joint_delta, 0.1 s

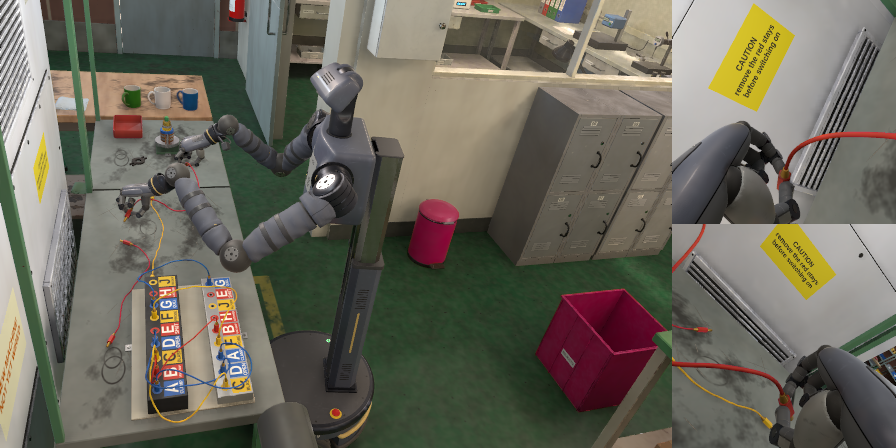R joints 22 32 -8 123 29 -85 7, 548 -255 209, 26 -7 -96, 93 27 24, 3, tips 17 34 107, 18 57 108, 7 45 62, -10 43 55, -22 42 50. L joints 53 15 -45 90 10 -79 22, 679 84 210, 31 22 -92, -92 31 -24, 2, tips 18 -34 107, 18 -57 108, 6 -45 63, -10 -43 56, -22 -42 51. Torso joints 781. Base. Camera 300 1572 1237, -15 -82 -55, -99 9 14

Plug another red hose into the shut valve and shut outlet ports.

R501500501502501498501497t501512494i502488493m500500500r500500501l500500500 L501500501502501498499498t501488494i502512493m500501501r500500500l501501500 B500500500
